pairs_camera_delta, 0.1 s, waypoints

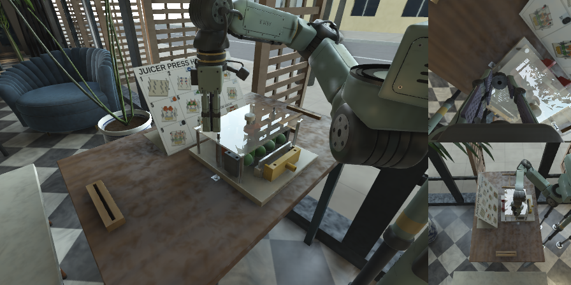R -4 -55 549, 1 84 54, 10 -54 84, 29. Base. Camera 422, -1 -84 -54

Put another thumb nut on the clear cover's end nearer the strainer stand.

position x=+11 y=+2 z=+2 rotation rx=+0.2 ry=-3.3 rz=-2.9 grip=-9 | base forward=+0 left=+0 turn_left=+0.0
